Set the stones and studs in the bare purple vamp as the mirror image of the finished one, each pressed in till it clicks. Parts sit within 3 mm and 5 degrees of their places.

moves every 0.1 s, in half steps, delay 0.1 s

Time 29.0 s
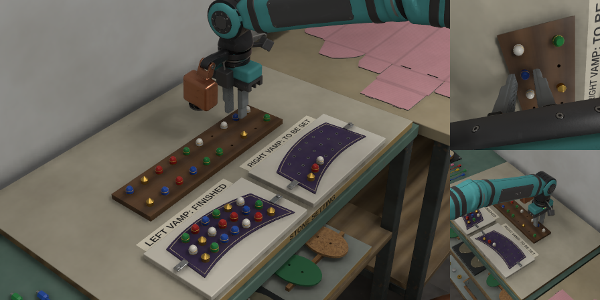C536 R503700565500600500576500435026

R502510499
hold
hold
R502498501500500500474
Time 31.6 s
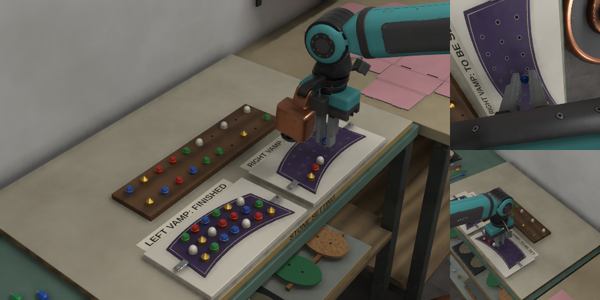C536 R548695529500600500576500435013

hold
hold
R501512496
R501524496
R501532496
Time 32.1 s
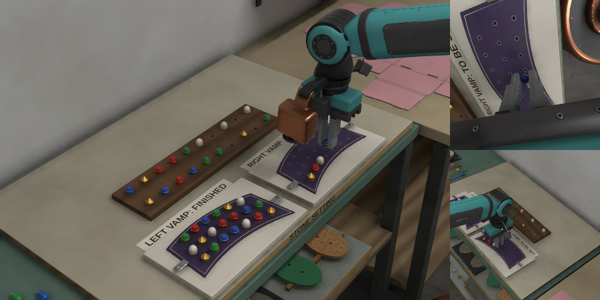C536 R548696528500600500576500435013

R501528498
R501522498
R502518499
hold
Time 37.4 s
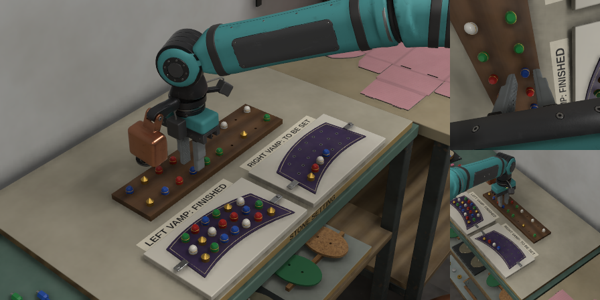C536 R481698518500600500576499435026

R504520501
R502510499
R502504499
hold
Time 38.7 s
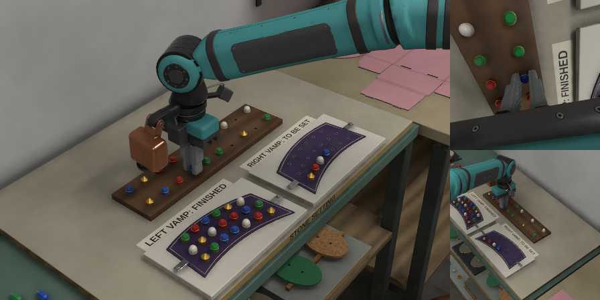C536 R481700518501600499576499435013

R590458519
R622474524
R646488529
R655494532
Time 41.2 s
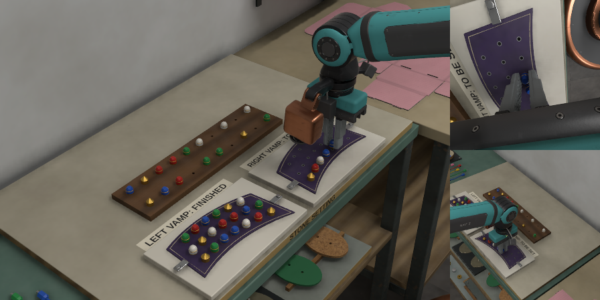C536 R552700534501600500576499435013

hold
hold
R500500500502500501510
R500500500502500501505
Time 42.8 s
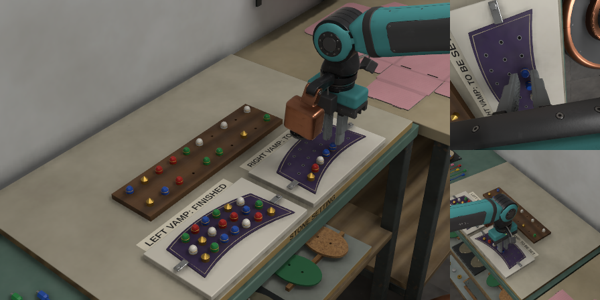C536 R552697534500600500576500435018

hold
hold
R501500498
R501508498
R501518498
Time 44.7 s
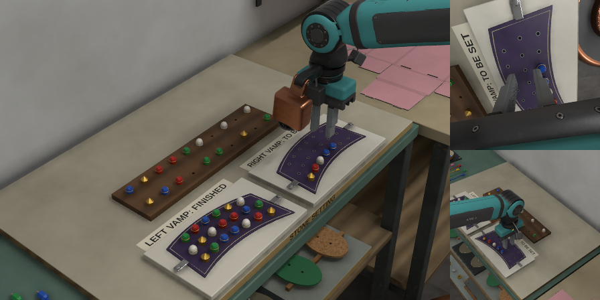C536 R543695542500600499576500435026

R397500599
R398504597
R412512584
R430518567
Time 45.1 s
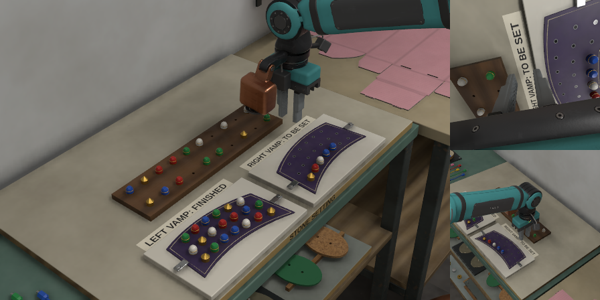C536 R530695554500600499576499435026

R456516543
R477510522502500501500
hold
R499498502
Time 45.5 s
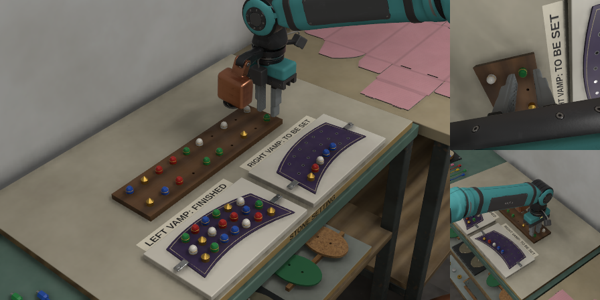C536 R520698563500600500576500435026

hold
hold
R502512501
R504524501
R504528501
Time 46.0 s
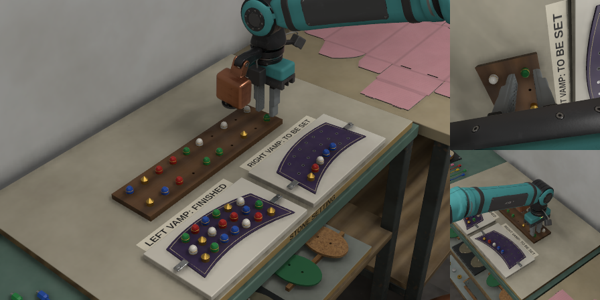C536 R520699563500600500576500435026

R502522501
hold
hold
R502500499
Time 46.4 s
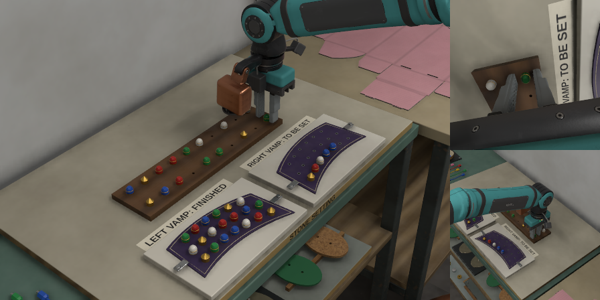C536 R520702564500600500576500435026

R502498499500500500474
hold
hold
hold
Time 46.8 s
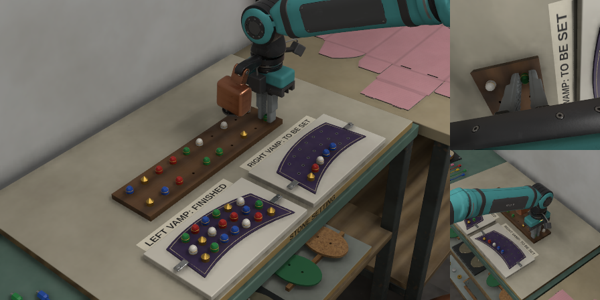C536 R520702564500600500576500435013

R502494499
R502478499
R505460497
R519446487
R540444472
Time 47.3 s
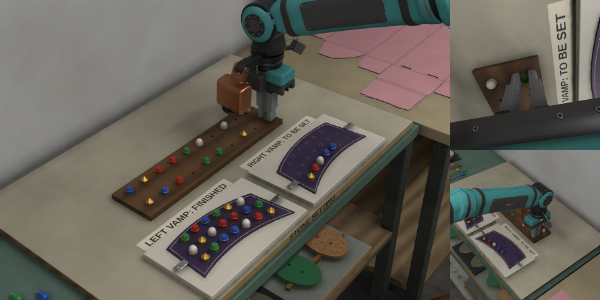C536 R520700564500600500576500435013

R571458452
R595474435
R611488423
R618494419
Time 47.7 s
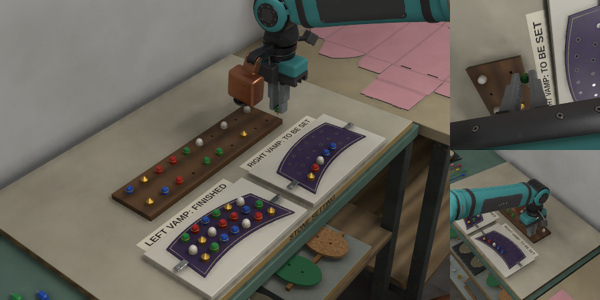C536 R528694558500600500576500435013

R622498415
R618502419
R603506427
R584510442
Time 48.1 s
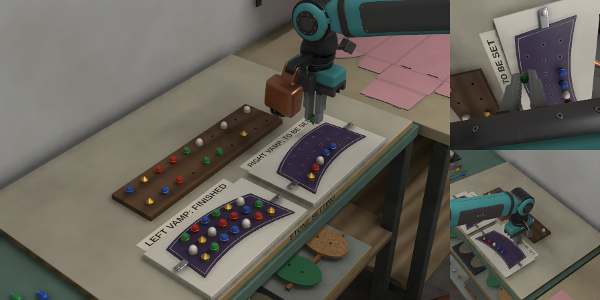C536 R548693545500600500576500435013

R555510462
hold
hold
hold
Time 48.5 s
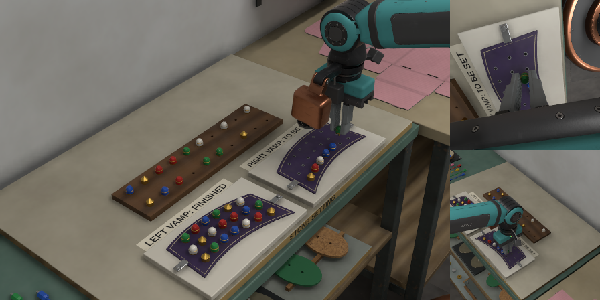C536 R556695539500600500576500435013

hold
R501510496
R501522496
R501530496
R501530498
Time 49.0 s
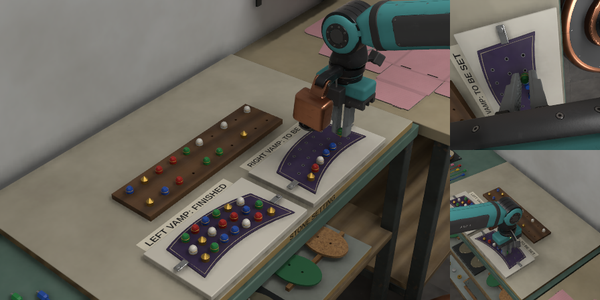C536 R557696539500600500576500435013

R501524498
R501518498
R502510499
hold
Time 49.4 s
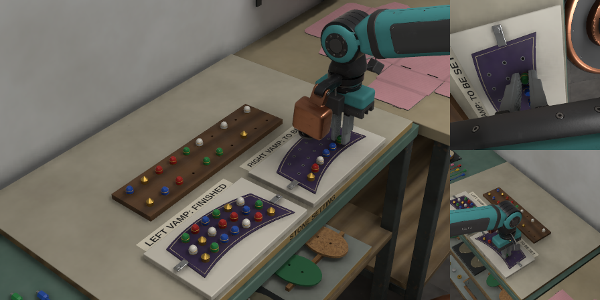C536 R557701539500600500576500435013

hold
R501500498500500500510
R501500498500500500505
hold
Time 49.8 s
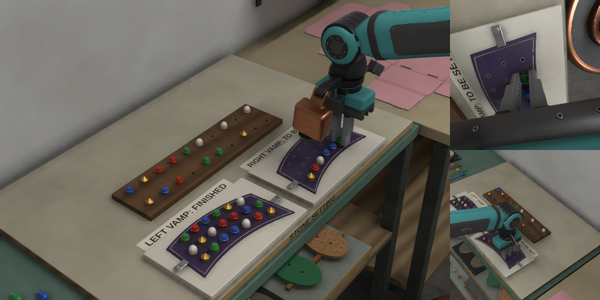C536 R557701539500600500576500435021

hold
R502494499
R502482499
R502468499
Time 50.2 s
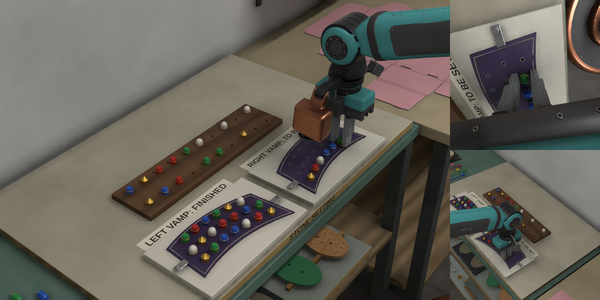C536 R557701538500600500576500435018

R500466500
R501472498
R501484498
hold
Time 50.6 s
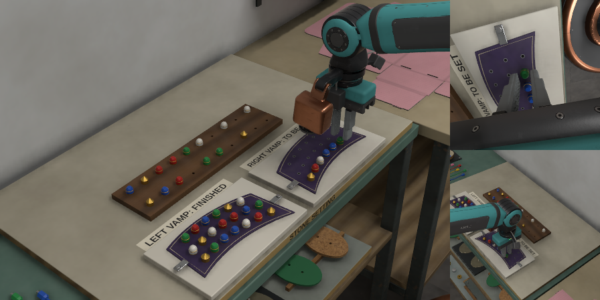C536 R557697538500600500576500435018

hold
R500496500500500500482
hold
hold
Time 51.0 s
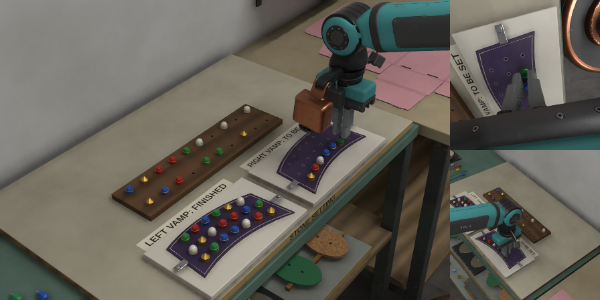C536 R557696538500600500576500435000

R502498499
R502500499
R502508499
R501518498
R501528498
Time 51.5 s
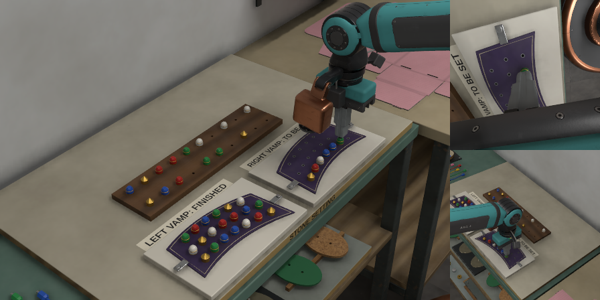C536 R557697539500600500576500435000

R501534498
R502528499
hold
hold
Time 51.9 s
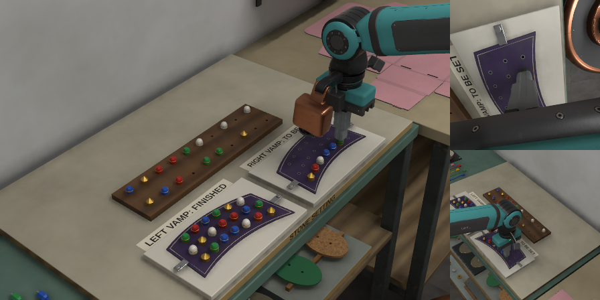C536 R557699539500600500576500435000

hold
R502504499
R498482499500500500526
R482474503
R460468507500500500500
R429474512
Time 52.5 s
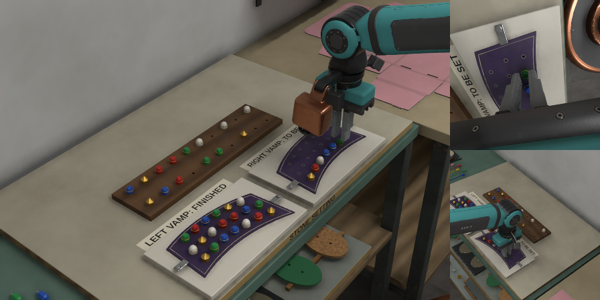C536 R556698539500600500576500435023

R401484518
R382494523
R374498525
R372498524
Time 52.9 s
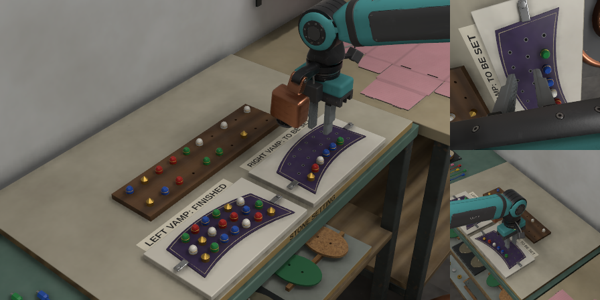C536 R544695541500600500576500435026

R372498524
R370500523
R374504525
R389512521
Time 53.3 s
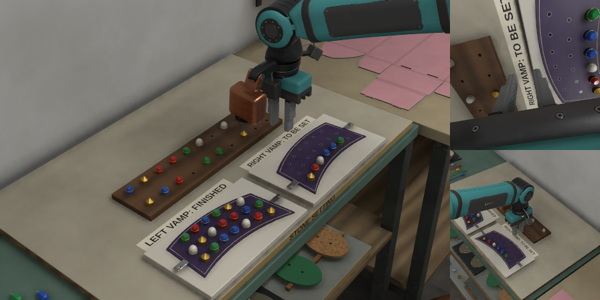C536 R524695545500600500576499435026

R411518517
R445516511
R471510506
hold
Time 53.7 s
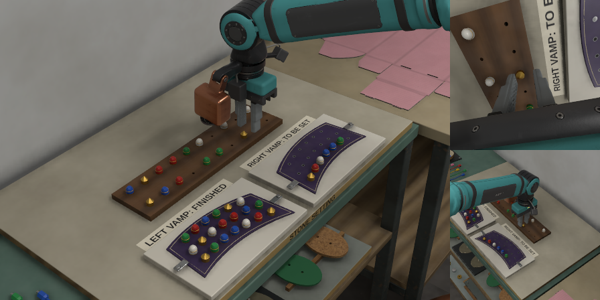C536 R509697548501600500576499435026

hold
hold
hold
R502512501
R504524501
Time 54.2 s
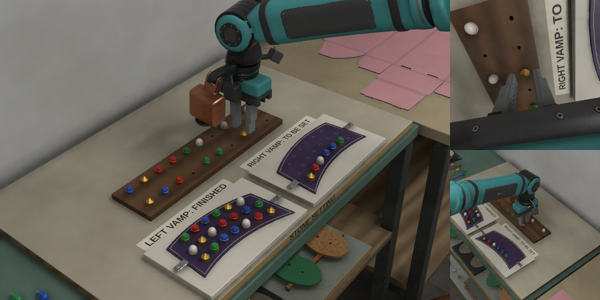C536 R507698548500600500576500435026

R504528501
R502522501
R502510499
hold
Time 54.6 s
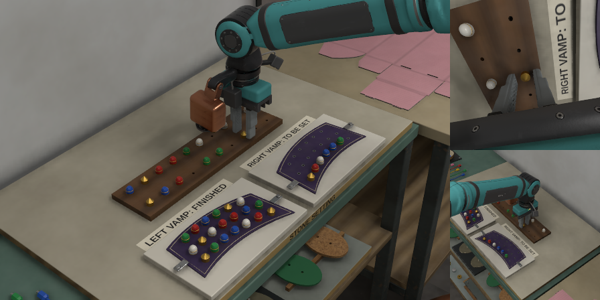C536 R507702548500600500576500435026

hold
R502498499500500500474
hold
hold
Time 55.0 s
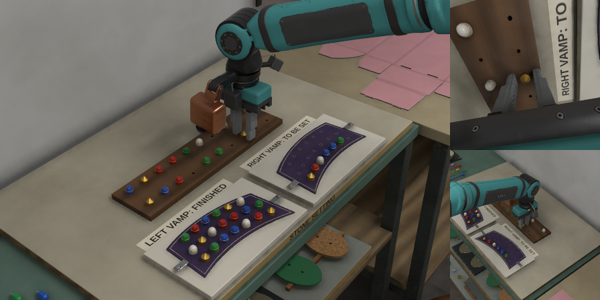C536 R507702548500600500576500435015

hold
R502494499
R502478499
R506458500
R523446499
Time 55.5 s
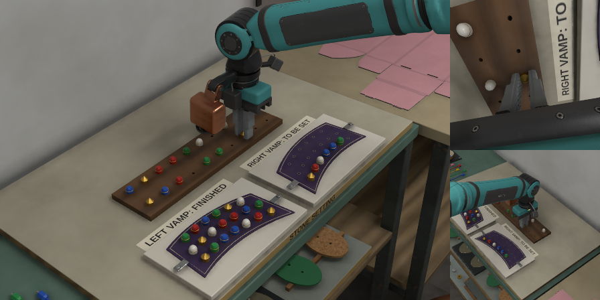C536 R507701548500600500576500435013

R547444495
R582458491
R612474488
R634488486
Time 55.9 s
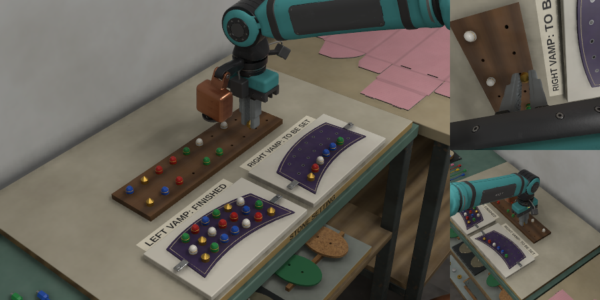C536 R514694548500600500576500435013

R643494484
R646496486
R647498484
R647500484
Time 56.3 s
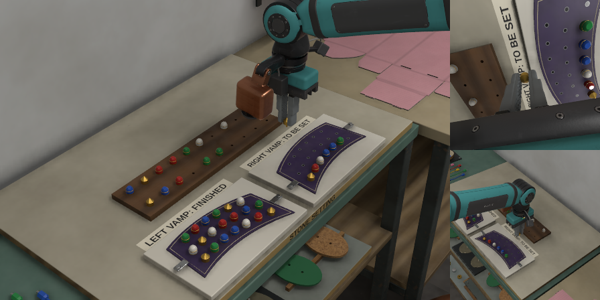C536 R532693546500600500576500435013

R643502484
R625506486
R600510488
R565508492
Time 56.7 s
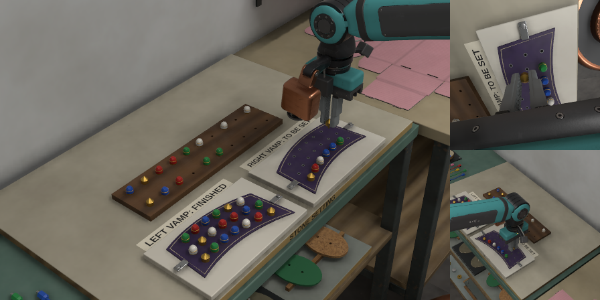C536 R554694544499600500576500435013

hold
hold
R505500497
hold
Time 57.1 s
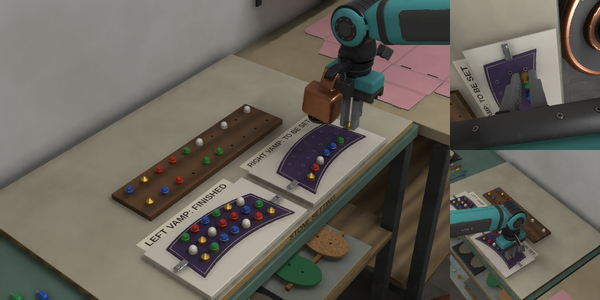C536 R562695543500600500576500435013

hold
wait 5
R499512498
R499524498
R499532498
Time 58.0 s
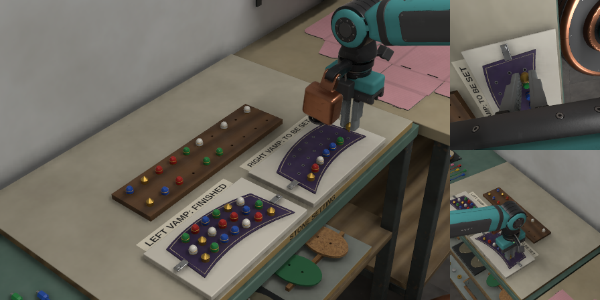C536 R561696543500600500576500435013

R501528498
R501522498
R502518499
hold
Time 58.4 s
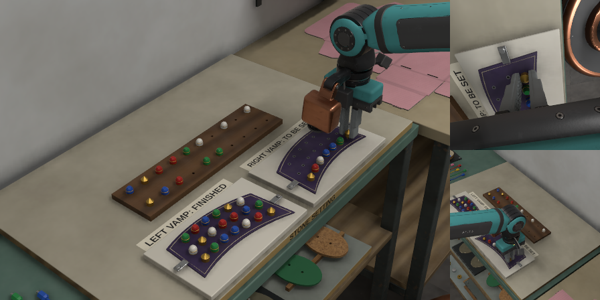C536 R561700543500600500576500435013

hold
hold
R501500498500500500510
R501500498500500500505
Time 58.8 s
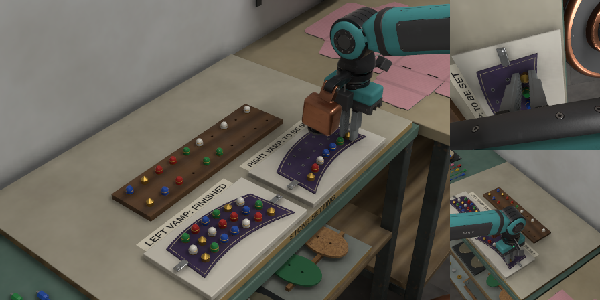C536 R561701543500600500576500435013

hold
hold
R501494498
R500482500
R500470500
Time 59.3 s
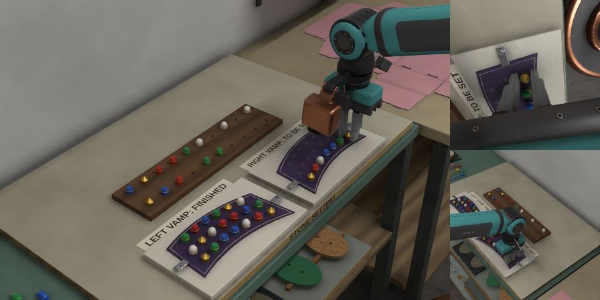C536 R561701543500600500576500435018

R500466500
R501472498
hold
hold
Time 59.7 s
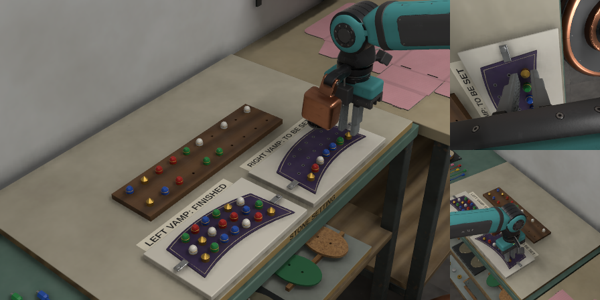C536 R561698543500600500576500435018

hold
R502496499500500500482
hold
hold
